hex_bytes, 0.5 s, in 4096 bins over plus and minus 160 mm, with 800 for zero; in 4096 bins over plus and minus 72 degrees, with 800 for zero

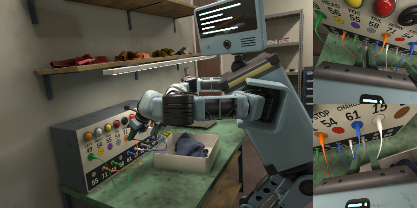R -54 401 1173, -49 82 30, 55 1 84, 27. L -161 361 1015, -53 79 30, 50 0 87, 10. Base. Camera 560, -2 20 98, 99 10 0

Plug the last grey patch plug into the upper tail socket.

6329143C08D78006C3C0789B8549FF7CE7FC843FF9800800800
